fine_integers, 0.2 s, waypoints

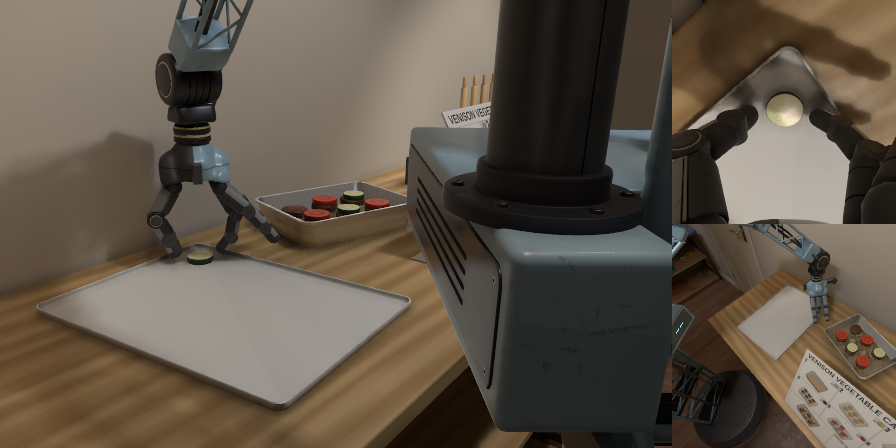R 671 517 36, 0 0 -100, 28 -96 1, 56, tips 0 -41 176, 30 124 157, 0 39 178, -30 124 157. Camera -339 305 398, 95 -2 -31, -2 -100 2
67089,51745,3553,31048,4414,53,5622,0,-4072,17555,3034,12429,15720,0,3880,17817,-3034,12434,15693

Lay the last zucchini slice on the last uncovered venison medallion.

67204,51753,2720,31060,4416,75,5622,0,-4110,17560,3034,12423,15726,0,3892,17810,-3034,12412,15743
